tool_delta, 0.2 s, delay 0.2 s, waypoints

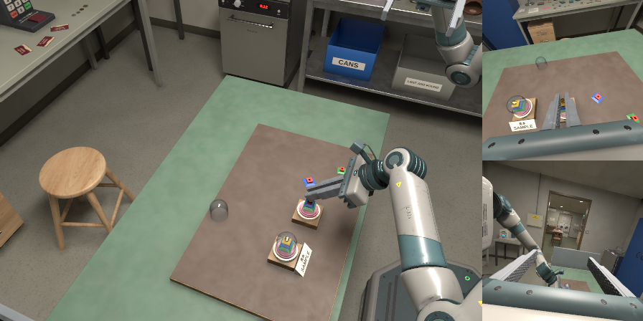R 375 436 791, -45 7 -89, -89 -4 45, 128. L 170 822 617, -65 71 27, 39 0 92, 11. Camera 947, -1 74 67, 100 2 0

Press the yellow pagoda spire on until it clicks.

R500500499 L492502509500500500496
